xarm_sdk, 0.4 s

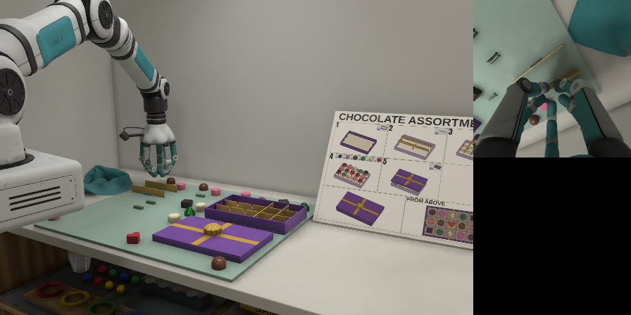R 671 336 69, 0 0 -100, 99 17 0, 23, tips 0 -20 146, 19 -6 147, 11 16 147, -12 16 146, -19 -6 147. Base. Camera -185 -714 401, 74 64 -21, 65 -76 -1
arm.set_servo_cartesian([670.5, 336.2, 69.4, -179.8, 0.1, 99.6])
arm.set_gripper_position(126)
arm.move_thumb(0.0, -19.9, 146.4)
arm.move_index(18.9, -6.2, 146.8)
arm.move_middle(11.3, 16.1, 146.5)
arm.move_ring(-11.9, 15.6, 146.2)
arm.move_little(-18.8, -6.1, 146.8)
base.move(0.0, 0.0, 0.0)

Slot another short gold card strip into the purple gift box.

arm.set_servo_cartesian([670.9, 335.7, 57.2, -179.8, 0.0, 99.5])
arm.move_thumb(0.0, -19.3, 146.5)
arm.move_index(19.2, -5.7, 146.8)
arm.move_middle(11.4, 16.1, 146.5)
arm.move_ring(-12.1, 15.7, 146.2)
arm.move_little(-19.3, -5.7, 146.8)
base.move(-0.1, -0.2, 0.0)
